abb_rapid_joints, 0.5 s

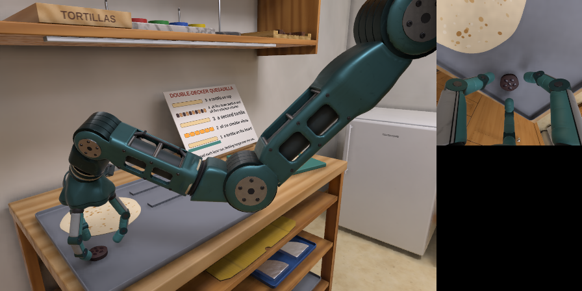R joints -38 37 80 -23 -84 -148, 527 301 36, 0 0 -100, -100 -3 0, 60, tips 0 -39 152, 33 19 152, -33 19 152. Torso joints 657. Base. Camera 13 546 384, 59 -76 -28, -79 -61 -3
MoveAbsJ [-38.4,36.7,80.5,-22.8,-83.9,-147.7], vmax, fine, tool0;
g_MoveTo 60.4;
Set_thumb [0.0,-38.6,152.2];
Set_index [33.4,19.3,152.4];
Set_middle [-33.2,19.2,152.0];
Set_torso [656.7];
Set_base [0.0,0.0,0.0];

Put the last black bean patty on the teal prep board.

MoveAbsJ [-38.6,35.7,78.6,-22.8,-81.1,-146.9], vmax, fine, tool0;
g_MoveTo 41.1;
Set_thumb [0.0,-29.3,152.3];
Set_index [26.1,14.8,152.4];
Set_middle [-26.7,15.1,152.0];
Set_base [0.1,0.0,0.0];
